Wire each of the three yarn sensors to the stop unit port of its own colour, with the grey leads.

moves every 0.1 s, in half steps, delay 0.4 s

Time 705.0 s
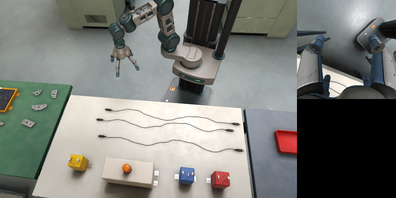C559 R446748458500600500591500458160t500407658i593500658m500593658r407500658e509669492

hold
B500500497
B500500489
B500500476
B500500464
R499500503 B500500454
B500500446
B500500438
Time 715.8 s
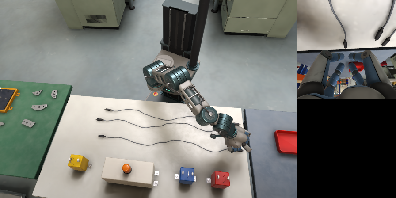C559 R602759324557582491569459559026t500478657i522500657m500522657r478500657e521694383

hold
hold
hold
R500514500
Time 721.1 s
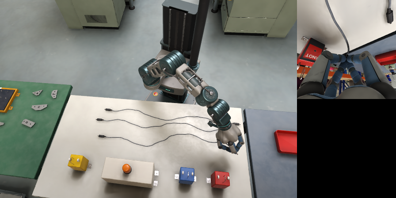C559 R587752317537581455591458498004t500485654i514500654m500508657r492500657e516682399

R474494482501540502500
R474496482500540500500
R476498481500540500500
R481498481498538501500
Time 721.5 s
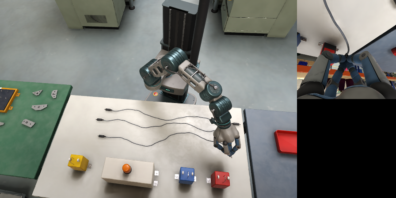C559 R580750313522582447587459473004t500485654i514500654m500508657r492500657e519681401

R485502483500534503500
R487502485501528502500
R491502487500522500500
R492502489500518500500
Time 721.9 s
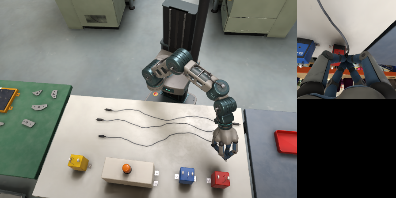C559 R574749309506582443576459449004t500485654i514500654m500508657r492500657e526683399

R496502491498514501500
R497502492498510501500
R497502492500506500500
R498502494500504500500
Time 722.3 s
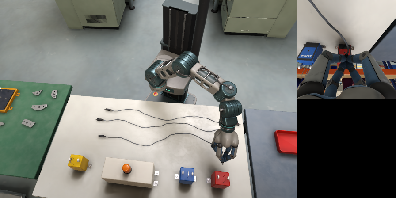C559 R572750306496583444566460437004t500485654i514500654m500508657r492500657e532685397

R499502496
R500500497
hold
hold
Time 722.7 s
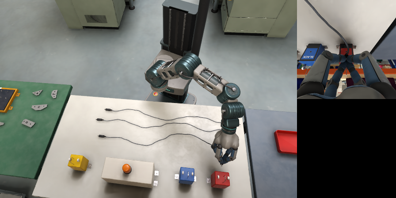C559 R571750304493582444562460433004t500485654i514500654m500508657r492500657e534686395

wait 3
R500510500
R500522500503498500500
R500534500
R498542497502496499500
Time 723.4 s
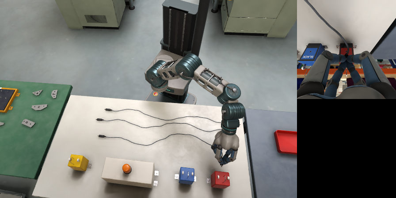C559 R571750304493582444562460433004t500485654i514500654m500508657r492500657e534686395

R500546493502494499500
R499542488
R498530487502498499500
R498514487
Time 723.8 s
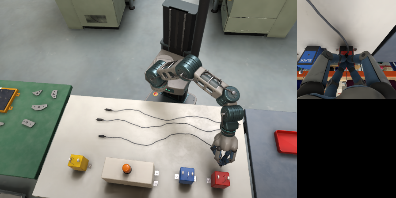C559 R571757304494583445564461434004t500485654i514500654m500508657r492500657e534688394

R496502488
R500500490
R501500492
R498500494
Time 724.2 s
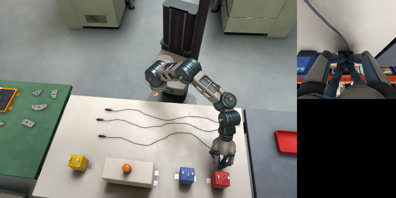C559 R571763301495584445565461434004t500485654i514500654m500508657r492500657e534691391

R498500494
hold
R499498496496500501500
R498498494494500502500
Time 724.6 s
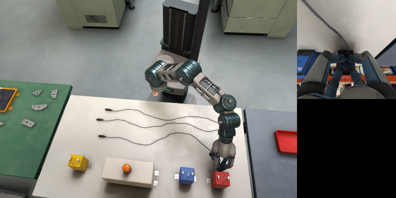C559 R571763299495584445565461435004t500485654i514500654m500508657r492500657e534691390

R498500494491500502500
R498500494490500500500
R496498495490500500500
R497498492490500500500
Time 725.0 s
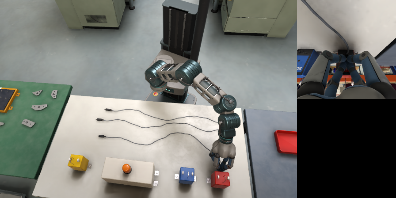C559 R571763299495583444565460435004t500484654i514500654m500508657r492500657e534691390

R496498491491500502500
R493498488496500501500
R493498483
R491498482
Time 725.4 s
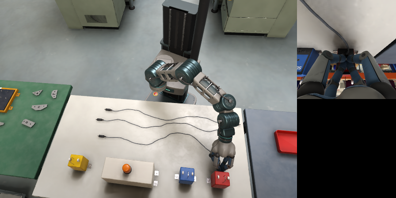C559 R571763298495579439565456438004t500484654i514500654m500508657r492500657e534691391

hold
hold
R495498489
R496498495
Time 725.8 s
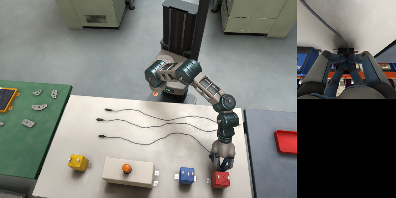C559 R570763297495579438566456439004t500484654i514500654m500508657r492500657e534692391

R498498497
R499498498
R498498501
R500498503
hold
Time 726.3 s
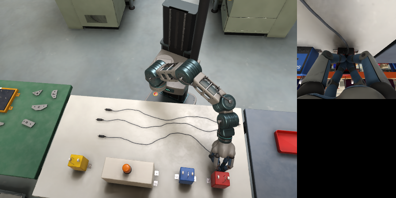C559 R570763297495578438566456439004t500484654i514500654m500508657r492500657e534691391

R501498504
hold
R502498506
hold
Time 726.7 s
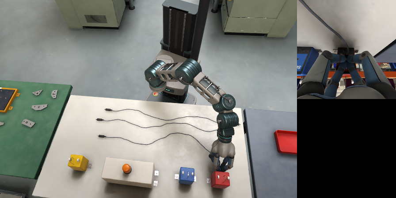C559 R570763297495578437565455439004t500484654i514500654m500508657r492500657e534691392

hold
R501498502t500525483i462500468m500458459r542500459
R500496500t500513492i478500485m500477480r523500480
R500492503t500499501i499500500m500504497r496500497
R501486504t500493504i508500503m500514501r486500501
R502478513t500492504i509500503m500513502
R501470519500502500500i509500503
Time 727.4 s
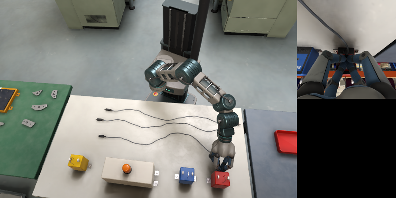C559 R570763297494578437565456439005t500484654i514500654m500508657r492500657e534691391

R497472520500508500500t500498501i504500502
R491480519500516500500i501500500
R475482526500526500500t500501499
R452480536502534499500i499500500e501494514
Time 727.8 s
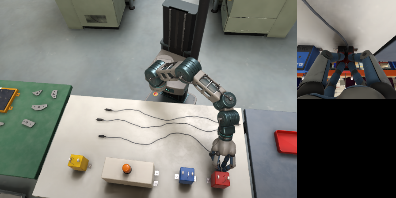C559 R571759300494578437565455439025t500477658i522500657m500521657r479500657e534689394

R427480539502538499500
R410484539502538499500
R401488541503534500500
R397490539501530502500
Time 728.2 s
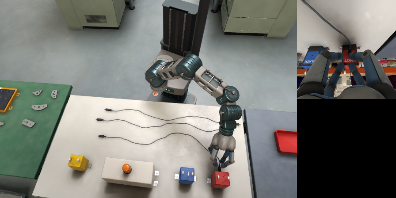C559 R565755305484578439554455429026t500477657i523500657m500522658r478500658e534687397

R394494535500528500500
R395496533502526499500
R395496533503524500500
R395496533503522500500
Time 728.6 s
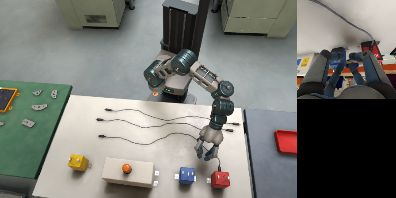C559 R545752314471578445535455417026t500477657i522500658m500522658r478500658e527683401

R396498531500522500500
R393500529500524500500
R394500528502522499500
R396500527502522499500
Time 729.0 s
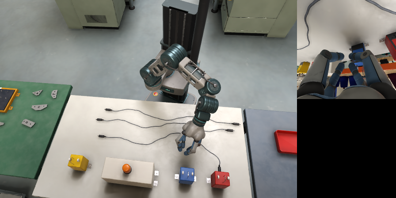C559 R523751321462579452520456412026t500477657i522500658m500522658r478500658e515678405

R397502529502522499500
R397502529501520502500
R396502527501520502500
R393504527502522499500
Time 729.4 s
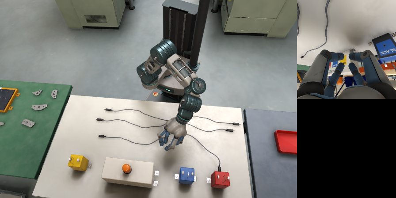C559 R501751327456579458505456410026t500477657i522500658m500522658r478500658e503675410

R393506527502522499500
R396506527500522500500e457504512
R396504527500522500500
R395506525502522499500
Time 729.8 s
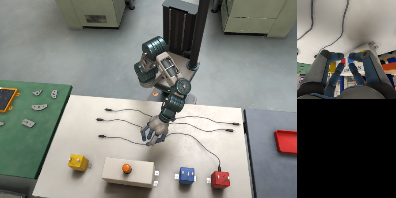C559 R478751333450580466491456410026t500477657i522500658m500522658r478500658e494673414

R396508524502522499500
R396508524500524500500
R395508525500526500500
R393512524500528500500
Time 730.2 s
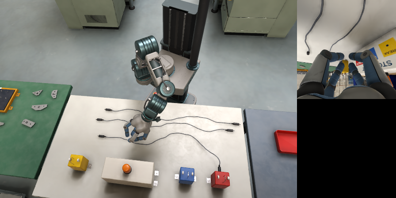C559 R456753339446580475477457413026t500477657i522500658m500522658r478500658e485674416

R397514521500532500500
R402514522500534500500
R423514517500532500500
R447514512500528500500
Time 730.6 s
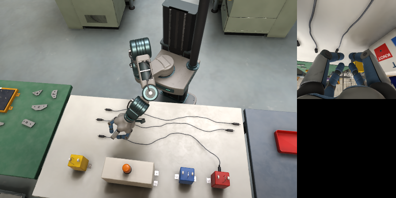C559 R434755344442581486461458418026t500477657i522500658m500522658r478500658e478675414

R469512505500522500500
R482510503500516500500
R490506503500512500500
R496504501500510500500
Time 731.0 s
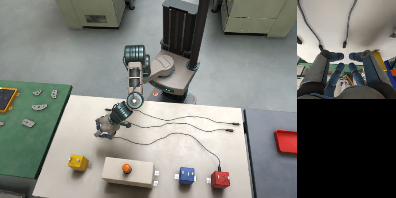C559 R417758348441581500443458430026t500477657i522500658m500522658r478500658e473679407

hold
R500502500501504502500
hold
hold
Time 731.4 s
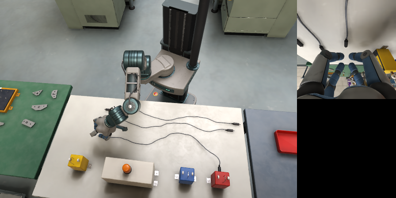C559 R414760349442581506436458436026t500477657i522500658m500522658r478500658e472681403

R500500500
hold
hold
R500514500
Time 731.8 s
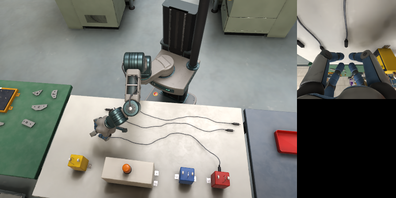C559 R414760349441581507435458437026t500477657i522500658m500522658r478500658e472682402

R500528500
R498546501500502500500
R498554501
R498550501
R498538501
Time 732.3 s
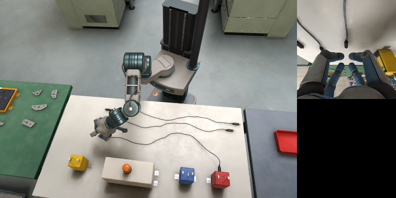C559 R414763349441581507435458437026t500477657i522500658m500522658r478500658e472683401

R500526500
R500516500e495510504
Ri501500500
Rt500499501
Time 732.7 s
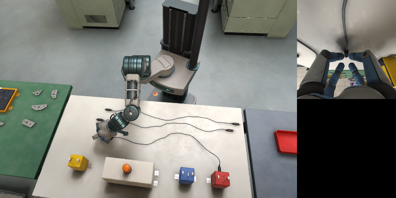C559 R414773349441581508434458437026t500477657i522500658m500522658r478500658e471686398

Rt500497501i501500501m500495500r505500500
hold
Rt500497501m500495500r505500500
Ri502500501m500495500r505500500
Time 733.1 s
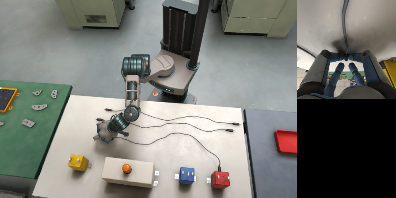C559 R414774349441581507434458438024t500479656i520500657m500522658r478500658e470687399

Rm500495500r505500500
R498506501m500495500r505500500
Rm500494500r506500500
Rm500494500r506500500
Rm500494500r506500500
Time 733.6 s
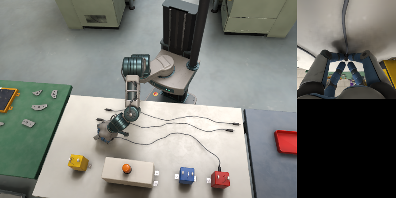C559 R414774349441581507434458437018t500479656i520500657m500516658r484500658e470687399

Rt500503499i492500497m500489494r511500494
Rt500517491i472500483m500470477r530500477
Rt500528482i457500466m500456458r544500458
Rt500530479i455500461m500454452r546500452
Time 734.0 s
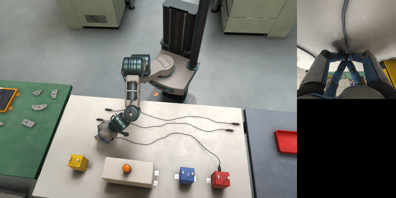C559 R414774349441581507434458437013t500479656i520500657m500511659r489500659e470687399

Rt500527482i459500465m500456457r544500457
Rt500525483i462500467m500457458r543500458
Ri461500466m500456457r544500457
Rt500526482i460500465m500456456r544500456
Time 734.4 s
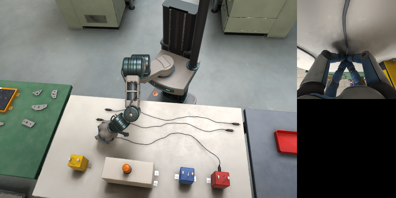C559 R414774349441581507434458437005t500484653i514500654m500508657r492500657e470687399

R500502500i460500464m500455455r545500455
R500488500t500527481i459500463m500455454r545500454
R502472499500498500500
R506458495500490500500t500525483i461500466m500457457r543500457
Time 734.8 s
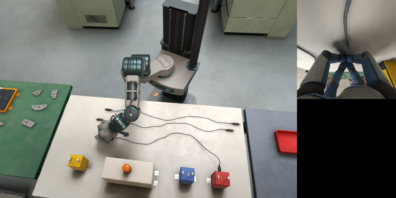C559 R414774349441581507434458437005t500484654i514500654m500508657r492500657e470687399

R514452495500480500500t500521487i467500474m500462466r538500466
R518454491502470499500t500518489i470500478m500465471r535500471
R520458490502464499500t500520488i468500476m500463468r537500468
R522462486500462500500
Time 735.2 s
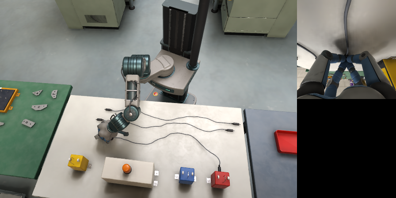C559 R414771349441581507435458436005t500484654i514500654m500508657r492500657e471685401

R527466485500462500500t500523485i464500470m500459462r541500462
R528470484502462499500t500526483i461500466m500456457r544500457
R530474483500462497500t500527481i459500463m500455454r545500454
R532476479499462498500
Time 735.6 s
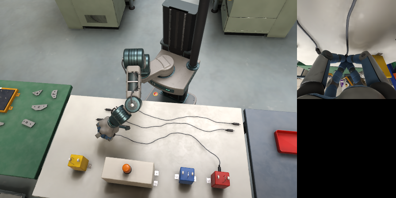C559 R418762346442581494451459423005t500484654i514500654m500508657r492500657e472679410

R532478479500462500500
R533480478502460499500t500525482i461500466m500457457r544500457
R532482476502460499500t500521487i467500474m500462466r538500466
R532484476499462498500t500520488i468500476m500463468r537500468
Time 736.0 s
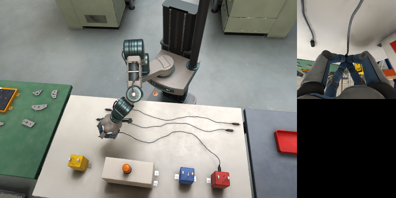C559 R424755342446581478474459413005t500484654i514500654m500508657r492500657e472674419

R533488474499462498500m500463469r537500469
R531490475502462499500t500518489i470500478m500465471r535500471
R528492474502460499500t500520488i468500476m500463468r537500468
R527494473499460498500t500519488
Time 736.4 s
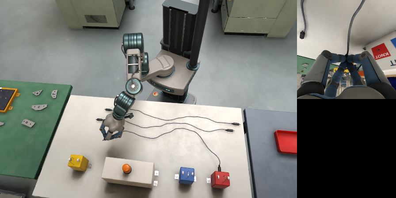C559 R431751337455582465499460408005t500484654i514500654m500508657r492500657e471672425

R525496474499462498500t500520488
R521498475500462500500t500523485i464500470m500459462r541500462
R518500474500462500500i465500471m500459463r541500463
R513500478500466497500t500520488i468500476m500463468r537500468
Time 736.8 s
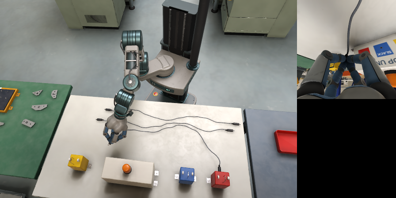C559 R438749331467582454525460412005t500484654i514500654m500508657r492500657e469672428

R510502483500472497500
R507502485499478498500t500523485i464500470m500459462r541500462
R505502486500482500500i465500471m500459463r541500463
R503502488500486500500t500518489i470500478m500465471r535500471
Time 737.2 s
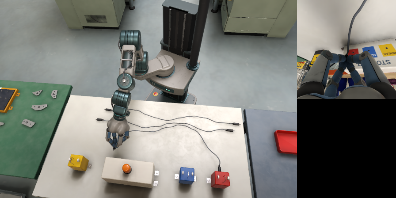C559 R443749326481582447548460422005t500484654i514500654m500508657r492500657e467673428

R502504489500490500500
R501504492499494498500
R500502493500496500500
R499500496
